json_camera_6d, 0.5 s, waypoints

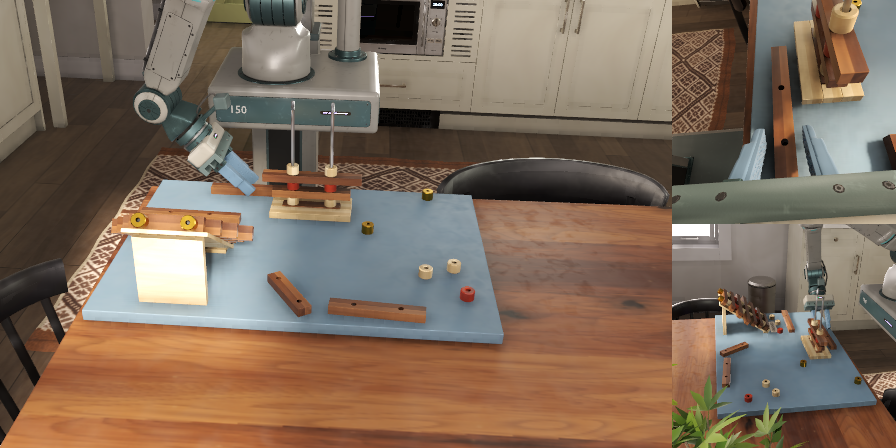R -163 -78 1382, 69 64 32, -4 48 -88, 38. Camera 1402, 3 -88 -48
{"arm": {"position": [-0.163, -0.078, 1.382], "rotation": [0.720, -0.595, -0.358, -0.039, 0.480, -0.876], "gripper": 0.038}}

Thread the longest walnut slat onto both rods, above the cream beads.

{"arm": {"position": [-0.163, -0.073, 1.383], "rotation": [0.720, -0.594, -0.357, -0.040, 0.478, -0.877], "gripper": 0.000}}
